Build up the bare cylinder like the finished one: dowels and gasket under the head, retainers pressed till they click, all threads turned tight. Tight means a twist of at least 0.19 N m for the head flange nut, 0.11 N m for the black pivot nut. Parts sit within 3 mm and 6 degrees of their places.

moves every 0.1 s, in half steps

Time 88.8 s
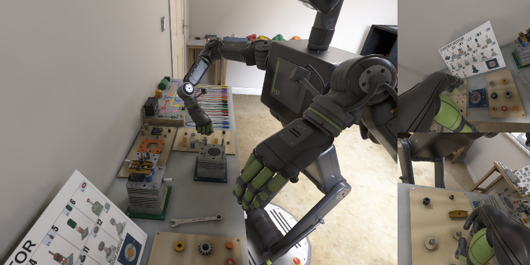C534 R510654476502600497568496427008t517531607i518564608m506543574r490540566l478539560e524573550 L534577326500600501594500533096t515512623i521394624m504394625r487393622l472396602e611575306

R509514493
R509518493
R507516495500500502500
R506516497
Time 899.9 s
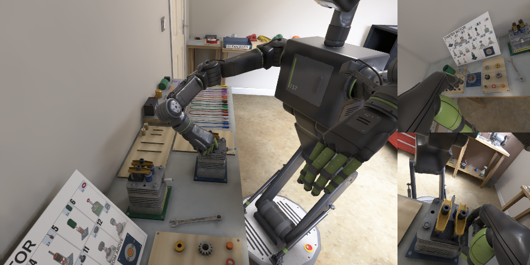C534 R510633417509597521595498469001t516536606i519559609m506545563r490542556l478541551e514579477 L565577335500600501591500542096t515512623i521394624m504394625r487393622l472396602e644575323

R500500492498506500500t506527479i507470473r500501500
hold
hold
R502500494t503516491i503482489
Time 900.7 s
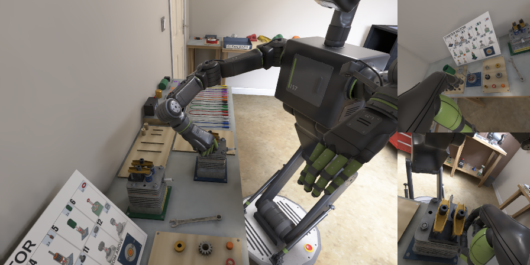C534 R510633416510598520594497467005t516533606i519561609m506545563r490542556l478541551e514580477 L565577334500600501591500542096t515512623i521394624m504394625r487393622l472396602e644575323

Rt501494501i499505499m500499506r500499504l500498505
Rt501496500i499502499r500499505
Rt501499499m500500506r500499506l501499505
Ri500499500m500500506r500499506l501500504
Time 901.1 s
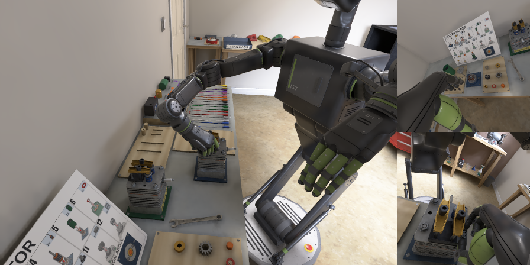C534 R510633416510598520594497466012t517528607i518566608m506544569r490541562l478539556e514580478 L565577334500600501591500542096t515512623i521394624m504394625r487393622l472396602e644575323

Ri500499500m500499505l501500504
Rt500501500l500500502
Rl500500501
hold
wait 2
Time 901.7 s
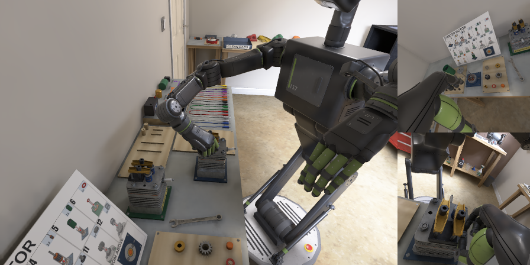C534 R510633416510598520594497466010t517529606i518565608m506543574r490540566l479539559e514580478 L565577334500600501591500542096t515512623i521394624m504394625r487393622l472396602e644575323

R502494502
R502480504
R500462504e494474500
R500444502
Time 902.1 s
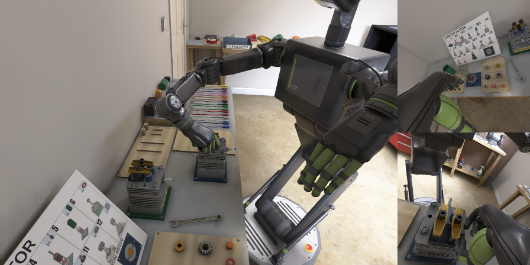C534 R510628417510598520594498466010t517529606i518565608m506543574r490540566l479539559e513577479 L565577334500600501591500542096t515512623i521394624m504394625r487393622l472396602e644575323

R502428504500504500500
R502418508500518500500
R500420514500534500500
R501452520500552498500
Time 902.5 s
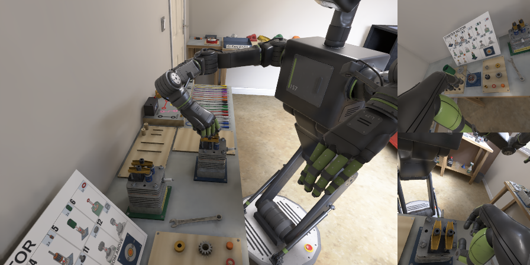C534 R510612418513598518586498450010t517529606i518565608m506543574r490540566l479539559e511570485 L565577334500600501591500542096t515512623i521394624m504394625r487393622l472396602e644575323

R501488524498566498500e489502594
R501506524498572498500e495506602
R503506524500574498500e503506602
R505508524500574498500e509504596
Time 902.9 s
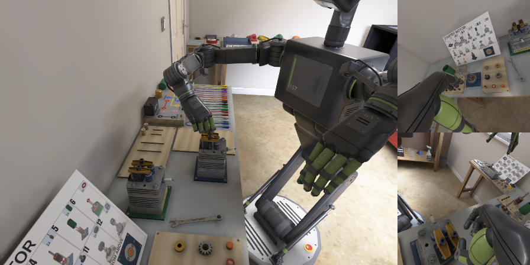C534 R511613422521597508548497412010t517529606i518565608m506543574r490540566l479539559e510571507 L565577335500600501591500542096t515512623i521394624m504394625r487393622l472396602e644575323

R503508524498574498500e515498594
R503508524498574498500e519492585
R503508524500574498500e520486575
R503508524500572498500e522482567
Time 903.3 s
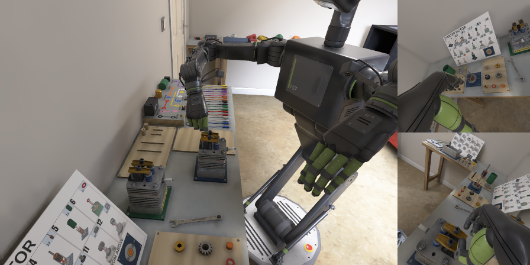C534 R511615427523597495494496400010t517529606i518565608m506543574r490540566l479539559e514569526 L565577335500600501591500542096t515512623i521394624m504394625r487393622l472396602e644575323

R503508524498574498500
R505506522498574498500e519494543
R507508524500574498500e517516533
R505506522500572498500
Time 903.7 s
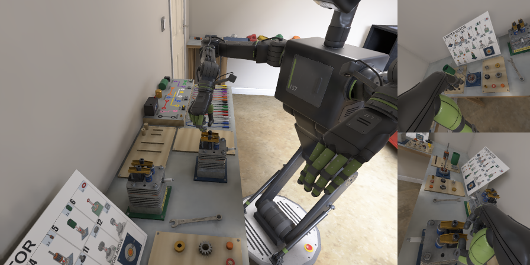C534 R512617431518597482443496418010t517529606i518565608m506543574r490540566l479539559e518569537 L565577335500600501591500542096t515512623i521394624m504394625r487393622l472396602e644575323

R503506520500574500500
R503508522500576500500
R503508520498574500500
R503522518498562500500
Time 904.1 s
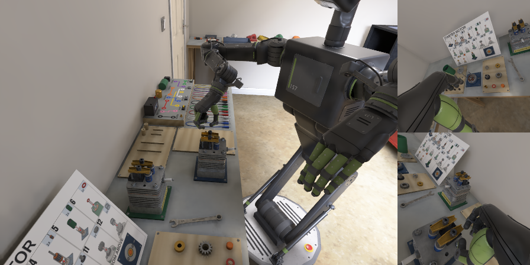C534 R512619435507596474409495459010t517529606i518565608m506543574r490540566l479539559e518573535 L565577334500600501591500542096t515512623i521394624m504394625r487393622l472396602e644575323

R502538514500546500500
R502544508500526498500e495522476
R502540504
R502524502502502500500
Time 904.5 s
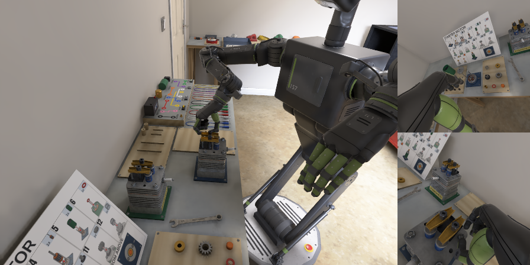C534 R512628436504596473403496475010t517529606i518565608m506543574r490540566l479539559e517578531 L565577334500600501591500542096t515512623i521394624m504394625r487393622l472396602e644575323

hold
R500498502
hold
hold
R500504502
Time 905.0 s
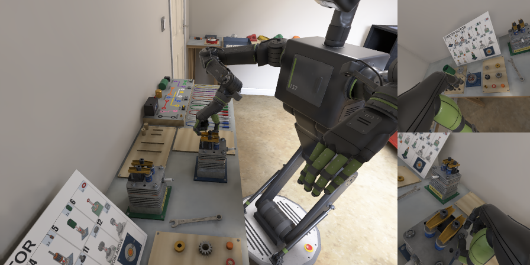C534 R512628436503596474403496475010t517529606i518565608m506543574r490540566l479539559e517579531 L565577334500600501591500542096t515512623i521394624m504394625r487393622l472396602e644575323

R500512502498500500500
R500514502
R500512502
R500512502
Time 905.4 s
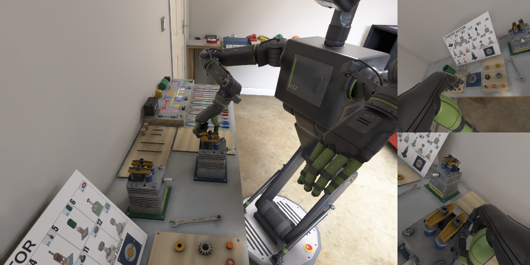C534 R512632436503596473403496475010t517529606i518565608m506543574r490540566l479539559e517580531 L565577334500600501591500542096t515512623i521394624m504394625r487393622l472396602e644575323

R502510502
R502506502
hold
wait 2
Rt500505500i500495500
